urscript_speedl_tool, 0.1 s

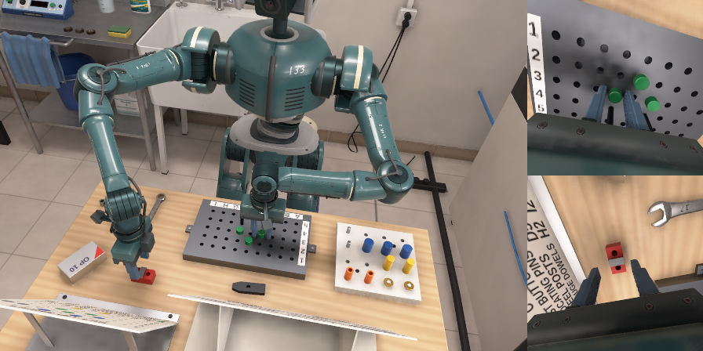R -258 829 557, 0 100 0, 16 0 99, 49. L 36 855 686, 1 100 0, -99 1 14, 29. Base. Camera 874, 3 68 73, 100 -5 0

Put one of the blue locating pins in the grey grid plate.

speedl(in_tool([0.000, 0.000, 0.000, 0.00, 0.00, 0.00]), a=5) # right
rq_move(140) # right
speedl(in_tool([0.000, -0.001, -0.064, 0.00, 0.00, 0.00]), a=5) # left
rq_move(189) # left
set_base([0.000, 0.000, 0.00])
